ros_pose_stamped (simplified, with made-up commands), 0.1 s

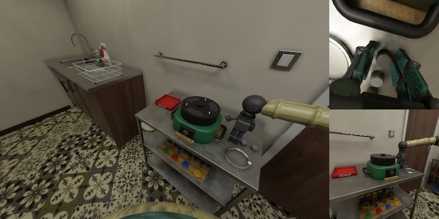R 598 -329 20, -1 0 -100, 86 -52 -1, 40. Camera 137 11 530, 79 11 -60, 14 -99 0
pose: {position: {x: 0.5980, y: -0.3293, z: 0.0199}, orientation: {x: -0.871, y: -0.491, z: 0.002, w: 0.002}}
gripper: {position: 0.0399}

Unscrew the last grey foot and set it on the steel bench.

pose: {position: {x: 0.5983, y: -0.3295, z: 0.0212}, orientation: {x: -0.871, y: -0.492, z: 0.001, w: 0.002}}
gripper: {position: 0.0464}
